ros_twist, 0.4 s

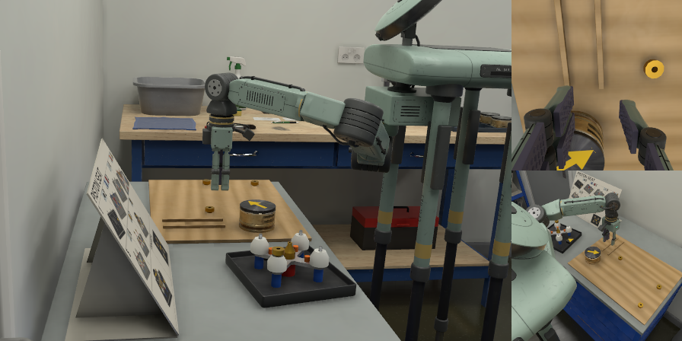R 669 81 974, 0 0 -100, -6 -100 0, 41. Base. Camera 874 1636 1415, -18 -95 -25, -98 18 5

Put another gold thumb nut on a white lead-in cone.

twist: {linear: {x: 0.023, y: -0.124, z: -0.024}, angular: {x: -0.01, y: 0.01, z: 0.50}}
gripper: {position: 0.042}
cmd_vel: {linear: {x: 0.000, y: 0.000}, angular: {z: 0.000}}
